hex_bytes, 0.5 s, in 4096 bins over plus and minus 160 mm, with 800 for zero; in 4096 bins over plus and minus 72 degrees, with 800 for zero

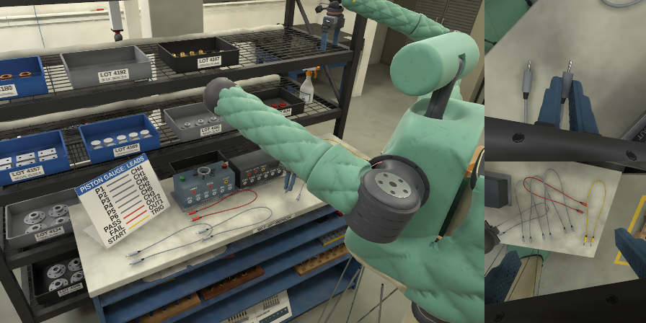R 392 405 1567, 0 100 0, 60 0 80, 110. L 223 908 1198, -16 94 -30, -88 0 47, 11. Camera 957, 2 55 84, 100 -3 0

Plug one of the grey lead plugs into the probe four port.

7FA7F77F9800800800000B79ACF7616B57F9B80FFF
